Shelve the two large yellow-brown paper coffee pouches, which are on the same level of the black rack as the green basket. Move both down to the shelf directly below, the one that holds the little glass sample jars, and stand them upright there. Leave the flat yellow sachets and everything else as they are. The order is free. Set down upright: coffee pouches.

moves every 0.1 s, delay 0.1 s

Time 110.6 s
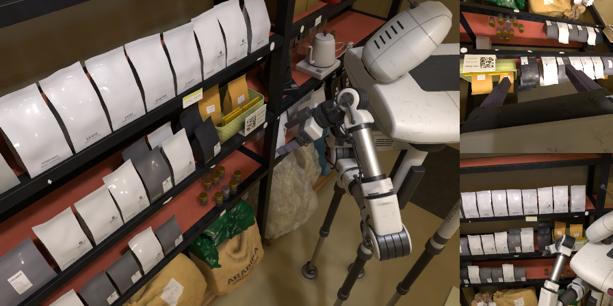C544 R541669440435573520471500404110e600688366

hold
R502498503502502498500
R505495507506504494500
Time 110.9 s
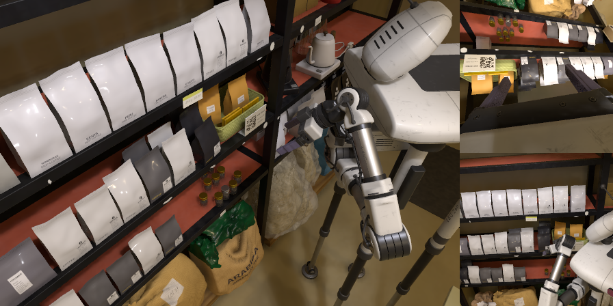C544 R541669440435573520471500404110e600688366

R507492511510506491500
R509489514514508488500
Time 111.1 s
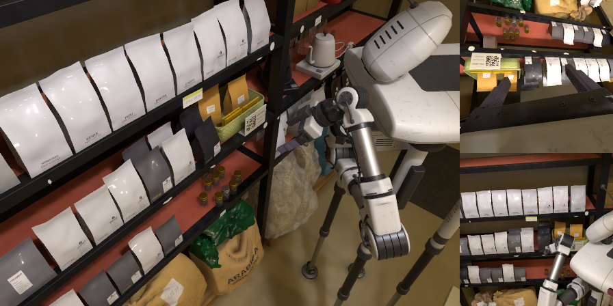C544 R542668442440575526467507406110e599688366

R512485517517510486500
R513483519518512485500
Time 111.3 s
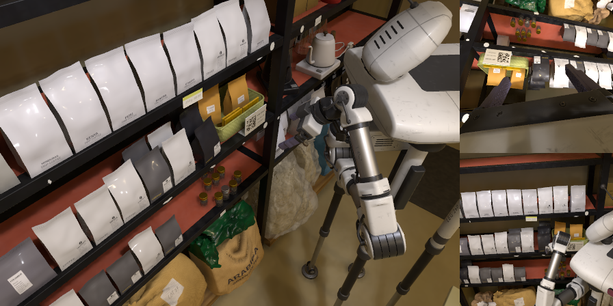C544 R544665445449577538463520409110e597687366

R512481520519512485500
R511480521519511485500
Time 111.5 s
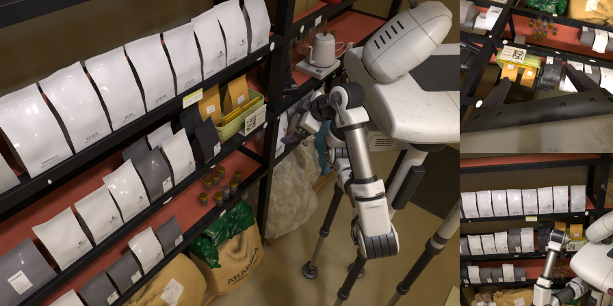C544 R547661449461576552458536417110e593687366

R510478521519511485500
R509477521520511485500
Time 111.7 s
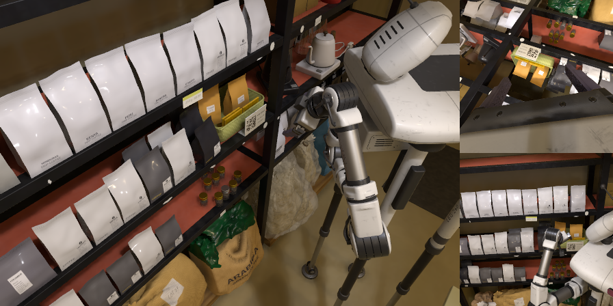C544 R549657453474571565457551426110e588688366

R507475521520511485500
R506474521520510485500
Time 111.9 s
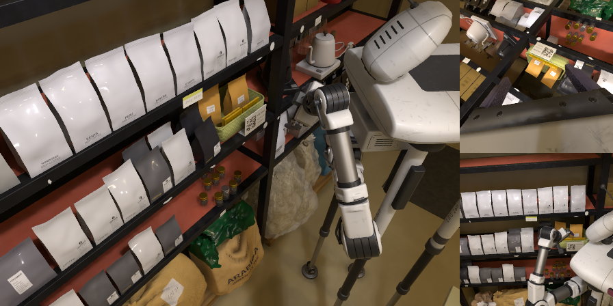C544 R551652458487563576458566438110e584689367

R504473522521510485500
R502473522521510485500
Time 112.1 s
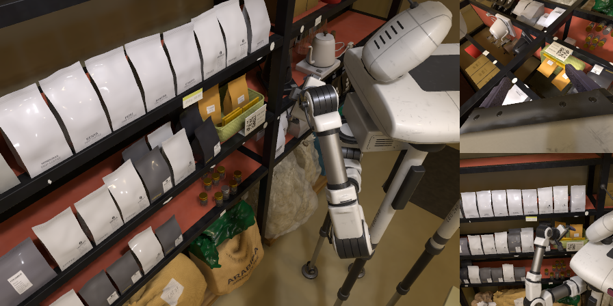C544 R552646462500552585462579452110e578690368

R500472521521509486500
R499471522521509486500
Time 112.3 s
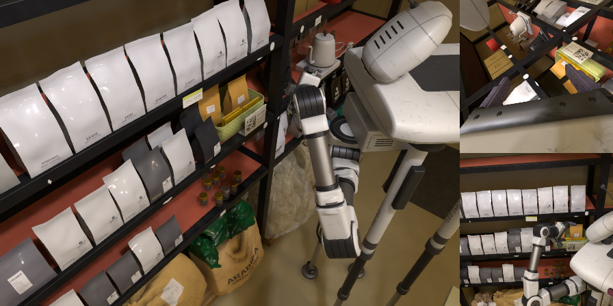C544 R553640467511538592468589467110e572693369

R498471522522508486500
R496472522522508486500
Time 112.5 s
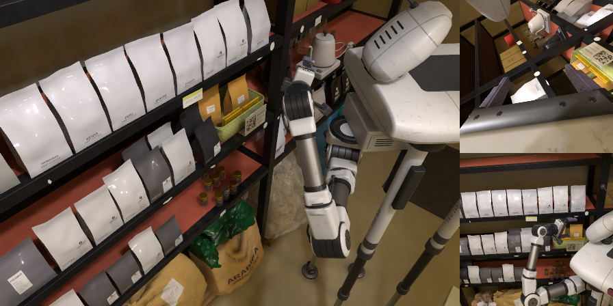C544 R552634471520522595476596483110e566695370

R495472522523507487500
R494472522523506487500
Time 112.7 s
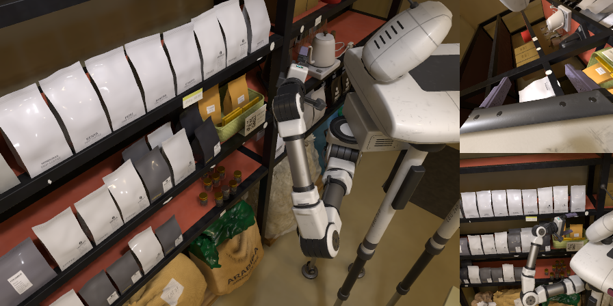C544 R551628476527504596485599500110e560699373

R492472522523505487500
R491472522523504486500
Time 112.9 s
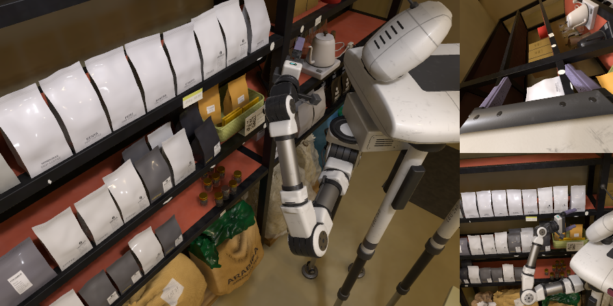C544 R550622480531486594495599517110e554703376

R490472521522502485500
R488473521522500483500
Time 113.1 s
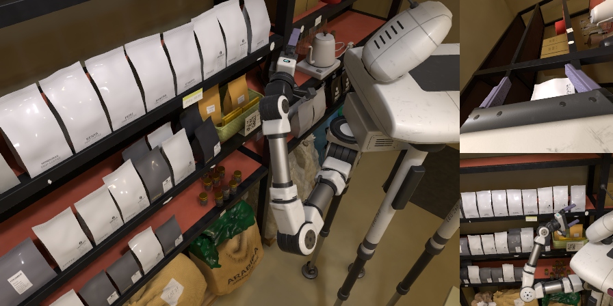C544 R548616485531467589506594532110e547707380

R487474520521499482500
R486475520519498481500
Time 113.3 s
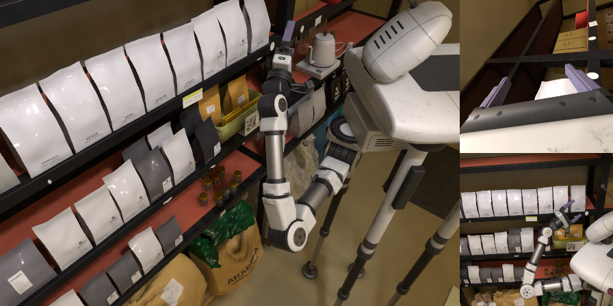C544 R545610489526450583518587546110e542710384

R485476518518497480500
R485478515517497479500
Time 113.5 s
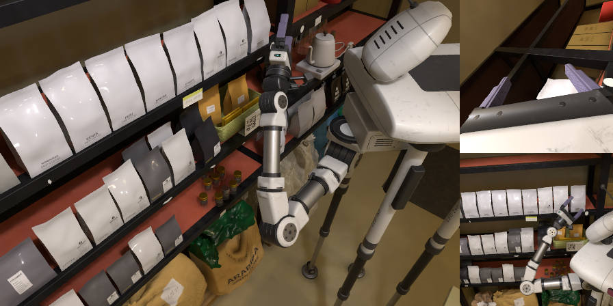C544 R542605494517437576529577557110e536711389

R484481510515497478500
R484484505513496477500
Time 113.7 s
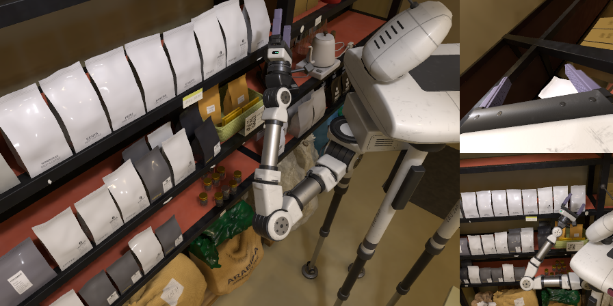C544 R539601497505427568539564566110e531709393

R483487500512497475500
R483490495510497475500
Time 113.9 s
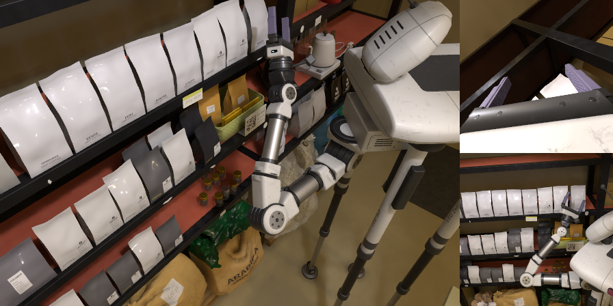C544 R536598497490421561547550572110e528706396

R482494491508498474500
R481498487506498473500e513469485
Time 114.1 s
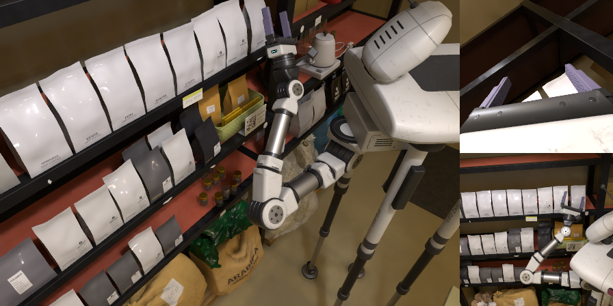C544 R532596496475421555554536576110e527701397

R481504485503499473500
R481510484500499473500
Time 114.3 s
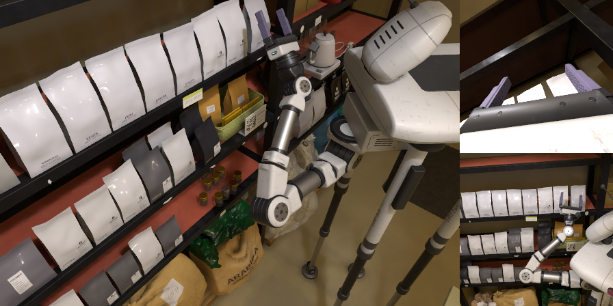C544 R528596494459425552559522578110e529695395

R481519485498500473500
R482527485496500473500e534488474
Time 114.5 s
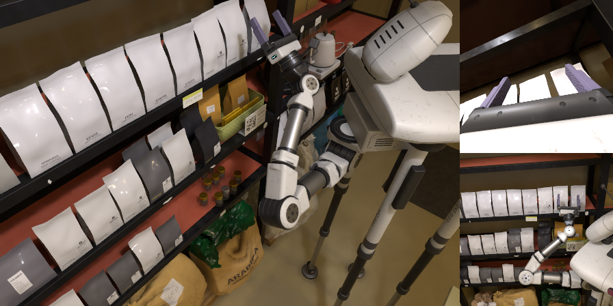C544 R524598490446435553562511577110e535690390

R484534486494501473500e537494473
R487540486493502474500e538500475
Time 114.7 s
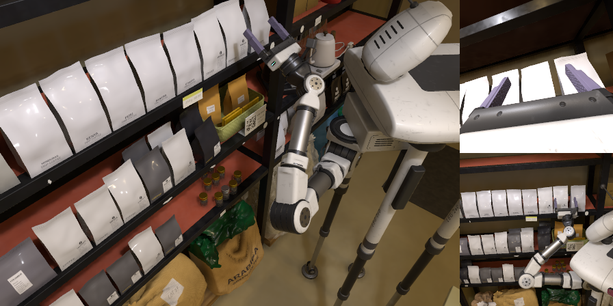C544 R521605487434448555564501577110e541688385

R490546488491504474500e536506478
R494550490490504475500e532509481
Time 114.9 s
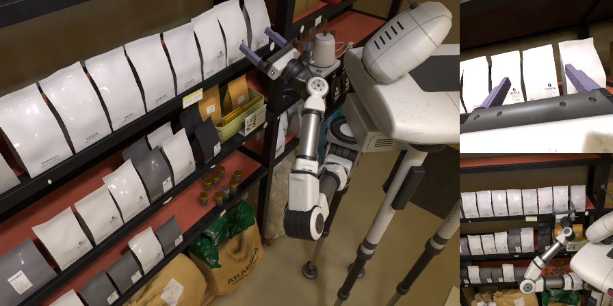C544 R518613485427464558565493576110e549688379

R497554493488505476500
R499557497485505477500
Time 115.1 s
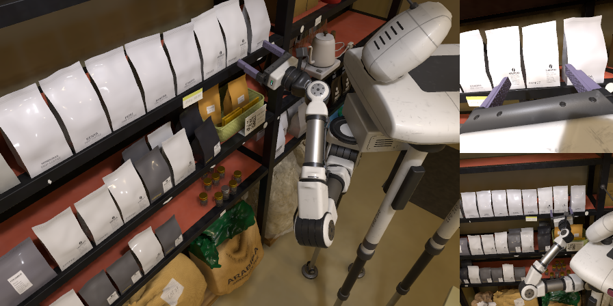C544 R517624483424482563565487575110e556690375

R501559503483507479500
R503560510482509481500e502505499
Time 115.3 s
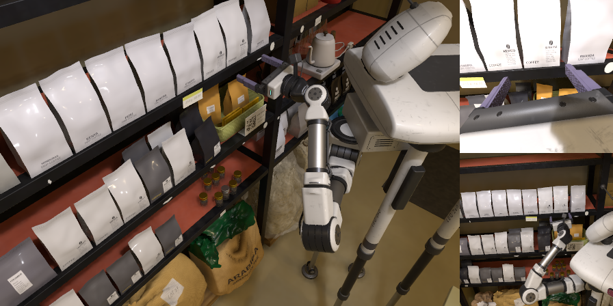C544 R517636482426501567566485574110e560692373

R502557519482510484500e492498504
R501553527482511486500e482492508
